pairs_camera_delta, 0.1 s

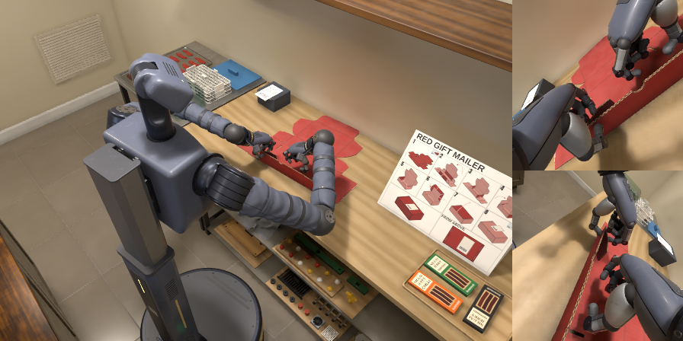R 155 -13 1611, 3 70 71, -70 -49 51, 29, tips 17 17 107, 16 77 109, 6 44 75, -10 40 66, -21 39 59. L 39 -62 1666, 16 64 75, -74 58 -34, 6, tips 17 -31 105, 18 -61 105, 6 -43 71, -10 -40 63, -21 -39 57. Base. Camera 1975, -5 -71 -70

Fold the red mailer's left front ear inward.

R: position x=+9 y=-9 z=-41 rotation rx=+1.9 ry=+4.2 rz=+6.1 grip=+1 thumb thumb_x=+0 thumb_y=+0 thumb_z=+0 index index_x=+0 index_y=+0 index_z=+0 middle middle_x=+0 middle_y=+0 middle_z=+0 ring ring_x=+0 ring_y=+0 ring_z=+0 little little_x=+0 little_y=+0 little_z=+0 | L: position x=+1 y=-10 z=-6 rotation rx=+0.0 ry=+4.0 rz=+4.9 grip=-1 thumb thumb_x=+0 thumb_y=+0 thumb_z=-1 index index_x=+1 index_y=+0 index_z=-1 middle middle_x=+0 middle_y=+0 middle_z=+0 ring ring_x=-1 ring_y=+0 ring_z=+0 little little_x=+0 little_y=+0 little_z=+0 | base forward=+0 left=+0 turn_left=+0.0
